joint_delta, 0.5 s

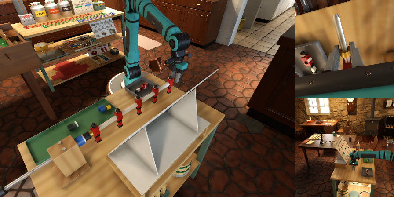R joints -30 4 99 0 77 74, 611 316 127, 0 0 -100, 70 71 0, 22. Base. Camera 1394 176 672, -75 -2 -66, -2 100 0

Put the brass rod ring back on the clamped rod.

R515505495497500485490 B500500500
